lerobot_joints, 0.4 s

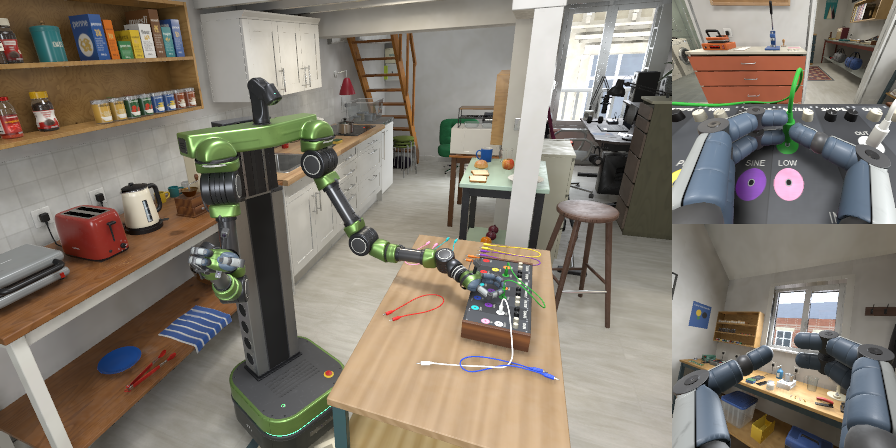R joints 40 3 140 57 -52 28, 501 -468 451, 69 -52 51, -68 -70 22, 21, tips 0 -19 129, 12 18 131, -12 18 131. L joints 18 25 68 68 -38 21, 817 410 91, 91 38 -15, 37 -92 -9, 1, tips 0 14 125, 12 -5 131, -12 -5 131. Torso joints 529. Base. Camera 1325 -802 877, -69 61 -39, 68 74 -5
{"right_j1.pos": 40.0, "right_j2.pos": 2.8, "right_j3.pos": 140.2, "right_j4.pos": 57.5, "right_j5.pos": -51.6, "right_j6.pos": 28.2, "right_grip.pos": 16, "right_thumb_x.pos": 0.0, "right_thumb_y.pos": -19.5, "right_thumb_z.pos": 129.3, "right_index_x.pos": 11.5, "right_index_y.pos": 18.4, "right_index_z.pos": 130.7, "right_middle_x.pos": -11.5, "right_middle_y.pos": 18.4, "right_middle_z.pos": 130.7, "left_j1.pos": 17.8, "left_j2.pos": 25.2, "left_j3.pos": 68.2, "left_j4.pos": 68.2, "left_j5.pos": -38.1, "left_j6.pos": 20.9, "left_grip.pos": 1, "left_thumb_x.pos": 0.0, "left_thumb_y.pos": 13.6, "left_thumb_z.pos": 125.4, "left_index_x.pos": 11.5, "left_index_y.pos": -4.6, "left_index_z.pos": 131.0, "left_middle_x.pos": -11.5, "left_middle_y.pos": -5.3, "left_middle_z.pos": 131.5, "t1.pos": 528.6, "forward.pos": 0.0, "left.pos": 0.0, "turn_left.pos": 0.0}

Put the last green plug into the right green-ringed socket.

{"right_j1.pos": 39.9, "right_j2.pos": 2.8, "right_j3.pos": 140.2, "right_j4.pos": 57.4, "right_j5.pos": -51.6, "right_j6.pos": 28.2, "right_grip.pos": 17, "right_thumb_x.pos": 0.0, "right_thumb_y.pos": -20.3, "right_thumb_z.pos": 129.4, "right_index_x.pos": 11.5, "right_index_y.pos": 18.1, "right_index_z.pos": 130.9, "right_middle_x.pos": -11.5, "right_middle_y.pos": 18.1, "right_middle_z.pos": 130.9, "left_j1.pos": 17.8, "left_j2.pos": 25.3, "left_j3.pos": 67.6, "left_j4.pos": 68.8, "left_j5.pos": -38.0, "left_j6.pos": 20.2, "left_grip.pos": 0, "left_thumb_x.pos": 0.0, "left_thumb_y.pos": -3.8, "left_thumb_z.pos": 113.1, "left_index_x.pos": 11.5, "left_index_y.pos": 12.8, "left_index_z.pos": 117.9, "left_middle_x.pos": -11.5, "left_middle_y.pos": 13.1, "left_middle_z.pos": 117.7, "t1.pos": 528.5, "forward.pos": 0.0, "left.pos": 0.0, "turn_left.pos": 0.0}
